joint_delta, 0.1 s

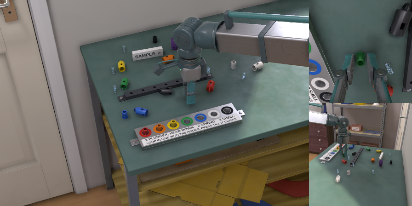R joints 39 77 105 105 0 -77 -44, 554 -415 28, 0 0 -100, 9 -100 0, 22. Torso joints 695. Base. Camera 742 738 1059, -5 -74 -67, -99 11 -5

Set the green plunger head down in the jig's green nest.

R500500500500500500500487 B500500500
